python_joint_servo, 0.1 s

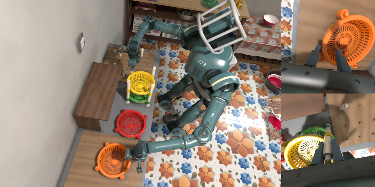R joints 87 40 -82 99 89 -96 81, 469 -170 215, 0 0 -100, -38 -93 0, 19. L joints 77 47 -84 54 -92 69 -104, 613 411 108, 22 -7 -97, 91 -33 24, 40. Torso joints 343. Base. Camera 713 676 1219, -20 -52 -83, -96 25 8
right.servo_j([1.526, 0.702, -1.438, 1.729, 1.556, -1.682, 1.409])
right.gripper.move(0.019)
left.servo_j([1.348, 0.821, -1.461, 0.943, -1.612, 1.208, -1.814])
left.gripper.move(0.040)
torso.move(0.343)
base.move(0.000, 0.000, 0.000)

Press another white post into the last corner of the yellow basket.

right.servo_j([1.495, 0.701, -1.460, 1.726, 1.528, -1.650, 1.405])
right.gripper.move(0.000)
left.servo_j([1.350, 0.809, -1.461, 0.924, -1.610, 1.213, -1.821])
torso.move(0.340)
